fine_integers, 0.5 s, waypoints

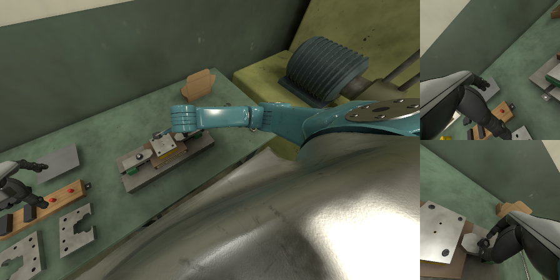R 430 -135 959, 0 0 -100, 93 -37 0, 15, tips 15 25 125, 15 68 126, 7 43 70. L 424 294 1051, 0 0 -100, -100 0 0, 96, tips 15 12 123, 21 -106 124, 4 -106 125. Base. Head -34 59. Camera 96 -37 1441, 42 -28 -86, -55 -83 0
43013,-13507,95918,26023,17567,-55,1527,1475,2529,12484,1545,6825,12559,653,4289,6977,42376,29431,105127,-22214,22212,-2,9600,1515,1197,12310,2121,-10566,12424,411,-10619,12530,0,0,0,-5873,10355

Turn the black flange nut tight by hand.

43119,-13469,96061,19751,24466,-10,1522,1486,2452,12482,1573,6840,12555,654,4283,7296,42374,29427,105117,-22214,22214,-1,9600,1513,1197,12310,2122,-10566,12424,411,-10620,12530,4,-1,0,-5870,10354
